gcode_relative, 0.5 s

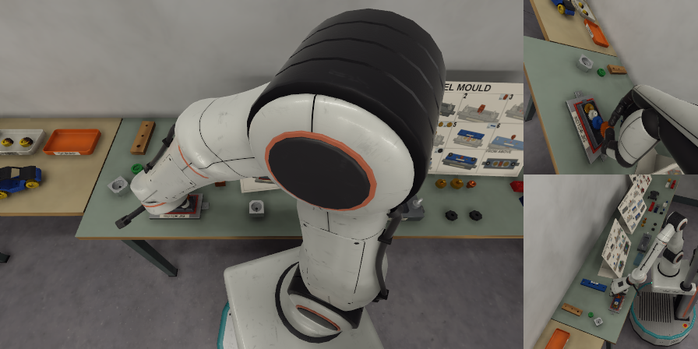R 432 259 839, 2 -18 -98, 97 24 -2, 0, tips 25 52 155, 26 78 157, 10 63 94, -14 60 83, -31 58 75. Camera 8 138 1523, 53 -16 -83, -28 -96 0

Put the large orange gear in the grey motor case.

G91 G1 X-1.3 Y-1.4 Z-0.8 A3.2 B1.1 C0.1 S0.0
